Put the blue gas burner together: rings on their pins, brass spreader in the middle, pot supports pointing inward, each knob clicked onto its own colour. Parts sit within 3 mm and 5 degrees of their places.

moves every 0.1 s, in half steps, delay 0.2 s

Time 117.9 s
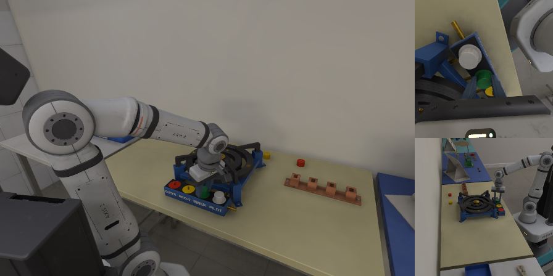C525 R491626411484597520424501435041e434533346

hold
R500494500
R500480500
R500456500
R503428503
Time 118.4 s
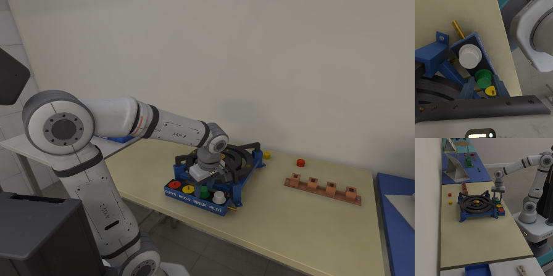C525 R491625411484597520424500435042e433533346

R515410514499504499508
R535408536496510498500
R556426557495516497500
R577462576495522497500
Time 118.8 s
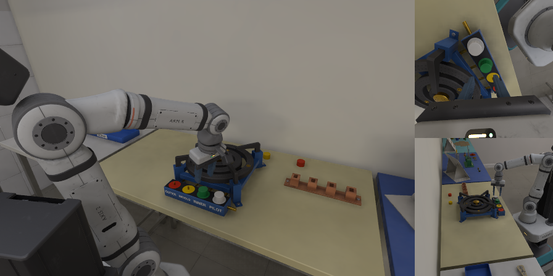C525 R494607414485597520421501438044e433533345

R587490588493524495500
R593504594492526497500
R591504593493526495500
R591504593493526495500
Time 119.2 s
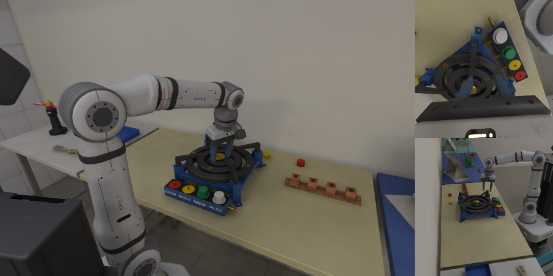C525 R511602432491598516412500452050e450532359

R591504593490526495500
R591504593492526497500
R591504593492526497500
R590504591492526497500
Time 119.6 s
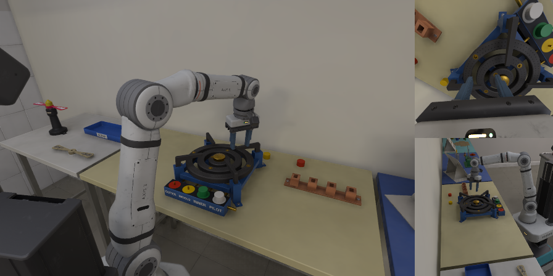C525 R531602452496599511405499470050e469537379

R589506590492526497500
R583504584493524498500
R579508579493522498500
R570540572493520498500
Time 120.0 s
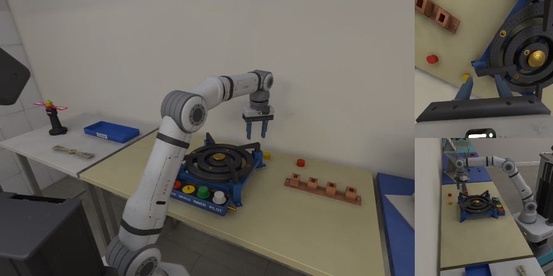C525 R549603471499600504401499488050e488552400

R559574560494516500500
R536590537497510500500
R519588518
R505568506501502499500
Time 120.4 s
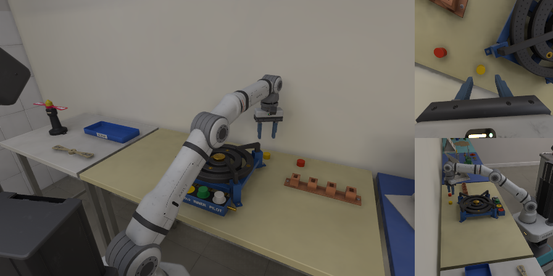C525 R562616483499600500400499500050e501572415

R503550500
R500524500
R500506500
R500502500
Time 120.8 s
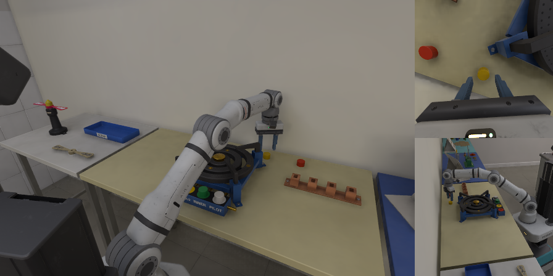C525 R562627484500600500400500501050e501571415

hold
hold
hold
R500508500
R500520500
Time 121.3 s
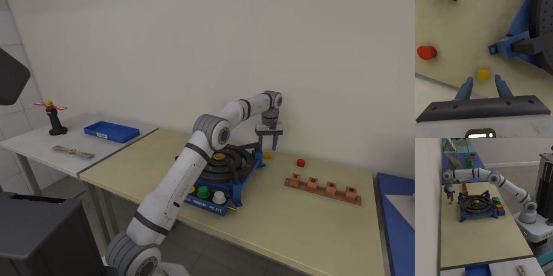C525 R562627484500600500400500501050e501571415

R501534499
R501540499499500499469
R500534500
R499524501500500500500
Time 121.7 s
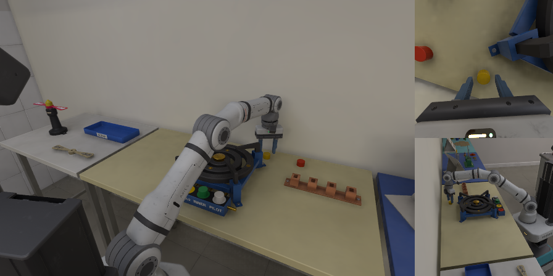C525 R563634484500600500400500501050e501571415

hold
hold
hold
R500484500
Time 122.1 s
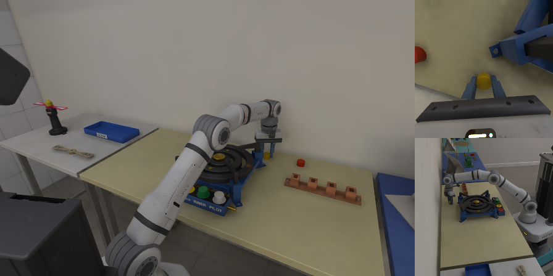C525 R562637484500600500400500501032e501572415

R500464500
R499428499
R496400496
R486380488
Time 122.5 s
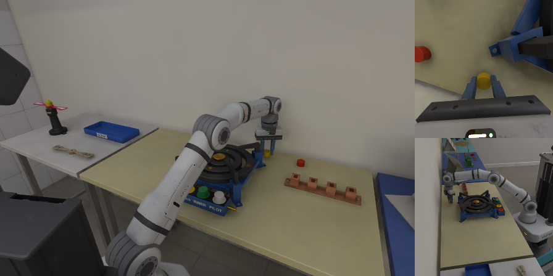C525 R562629484500600500400500501031e500571415

R474378480
R448398460500502500500
R424430442500506500500
R404464425500506500500
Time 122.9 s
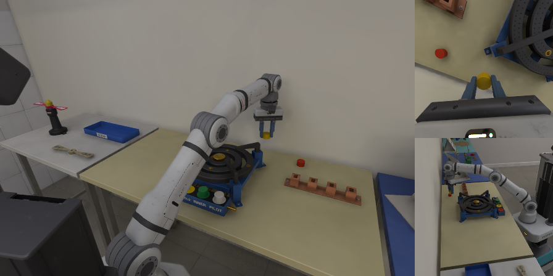C525 R557605480500600500400500502031e496564411

R395492419499506501500
R391504418499506501500
R393506416499506501500
R393506416499506501500
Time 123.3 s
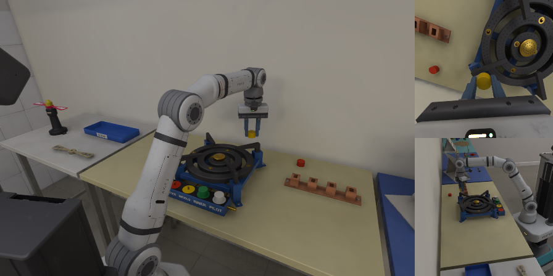C525 R535601463501600500400501506031e476542391

R391506418499504501500
R391504418499504501500
R393504416499506501500
R393504416499506501500
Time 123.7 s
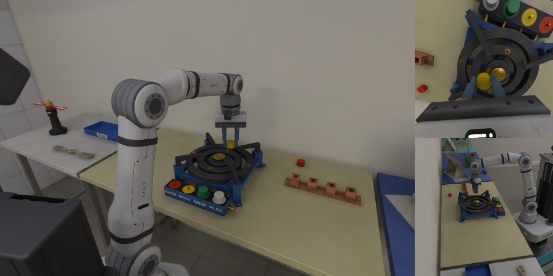C525 R512602445501600500401501510031e457533370

R391506418500506503500
R394514418500506503500
R402528424499506501500
R425554444
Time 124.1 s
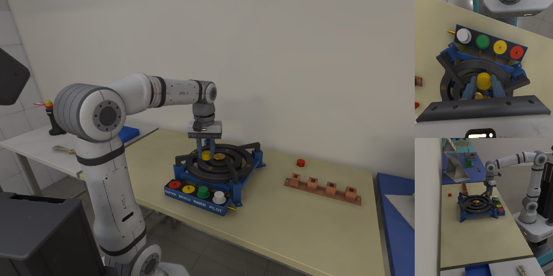C525 R489604427501600501401500515031e441532348

R454576466499502501500
R480574486
R493552495
R500528500
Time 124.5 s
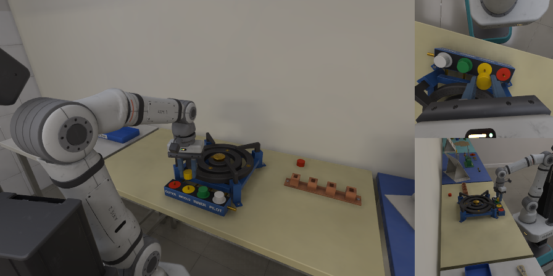C525 R478618418500600500401500517031e437533339

hold
hold
R500500500
hold
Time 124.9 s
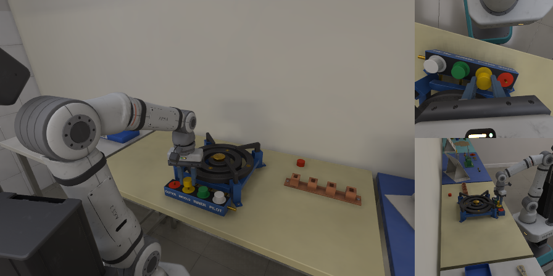C525 R478622418500600500401500517031e438533340

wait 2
R500502500
R500506500
R500510500
R500510500
R500510500
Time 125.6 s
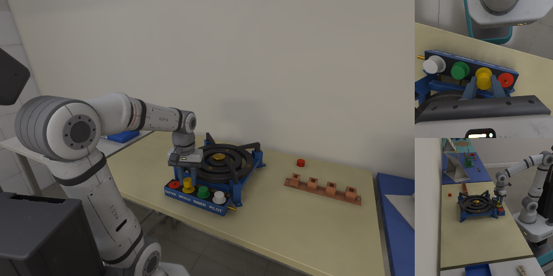C525 R478623418500600500401500517031e438533340

R500512500
R500512500
R500512500
R500510500
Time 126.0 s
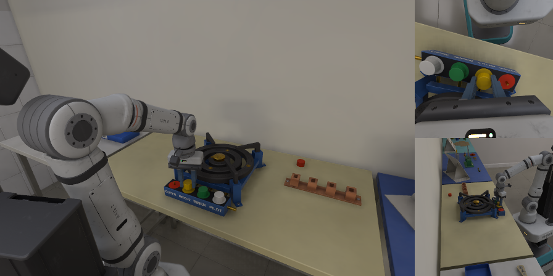C525 R478626418500600500401500517031e438533341

hold
hold
R500508500
R500514500
R500522500
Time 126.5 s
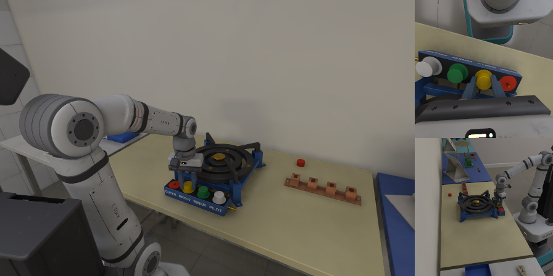C525 R478626418500600500401500517031e439533341

R500528500
R500532500
hold
R500520500
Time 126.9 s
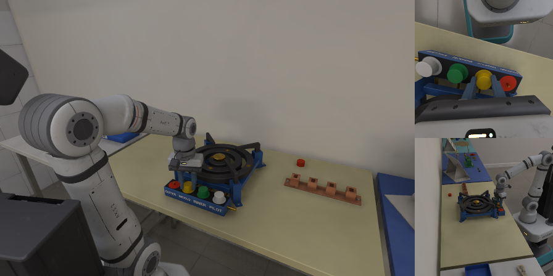C525 R478627418500600500401500517031e439532342

R500510500
R500502500
R500498500
R500496500
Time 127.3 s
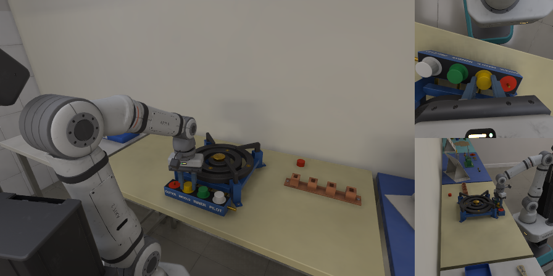C525 R478627418500600500401500517031e439533341

hold
hold
R500500500
hold
hold
hold
R500500500500500500511
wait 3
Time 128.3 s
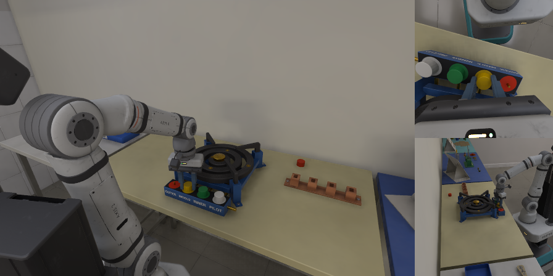C525 R478627418500600500401500517033e439533341

R500494500
R500478500
R500454500
R501424501
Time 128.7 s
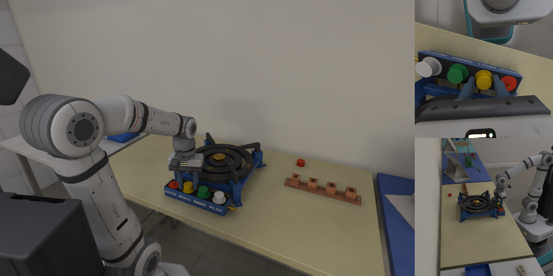C525 R478625418500600500401500517042e438533340

R508400503500502500508
R521386508500506500500
R543398518501514499500
R577440535504524499500
